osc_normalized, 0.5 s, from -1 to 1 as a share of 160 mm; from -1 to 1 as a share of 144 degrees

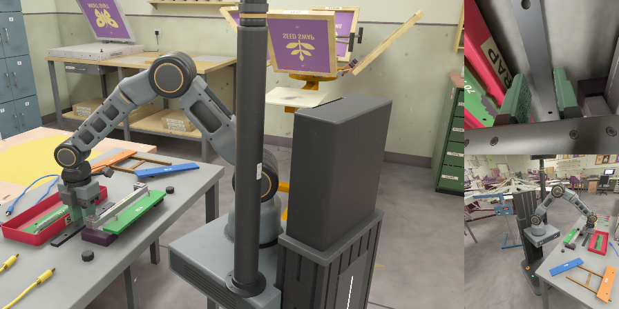R 424 291 28, -1 0 -100, -93 -37 1, 31. Base. Camera -509 685 586, 64 -67 -37, -72 -69 1

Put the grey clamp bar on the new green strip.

[-0.006, -0.003, -0.072, 0.000, 0.000, 0.000, 0.34, 0.000, 0.000, 0.000]
